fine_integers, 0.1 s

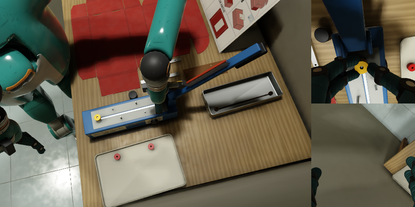R 392 -91 285, 20 -43 -88, -27 84 -48, 126, tips 0 -75 146, 12 74 147, -12 74 147. L 406 314 95, 1 0 -100, 84 -55 1, 10, tips 0 14 145, 12 -13 146, -12 -12 145. Base. Camera 643 172 829, -30 17 -94, 58 81 -5
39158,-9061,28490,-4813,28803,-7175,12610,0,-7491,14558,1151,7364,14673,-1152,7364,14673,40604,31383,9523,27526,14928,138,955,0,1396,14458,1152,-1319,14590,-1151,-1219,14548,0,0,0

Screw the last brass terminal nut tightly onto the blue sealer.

39142,-9067,28484,-4810,28799,-7172,12610,0,-7487,14560,1152,7361,14675,-1151,7361,14675,40576,31361,9617,27596,14785,176,0,0,-39,13816,1151,-197,14152,-1152,-195,14153,-9,4,3
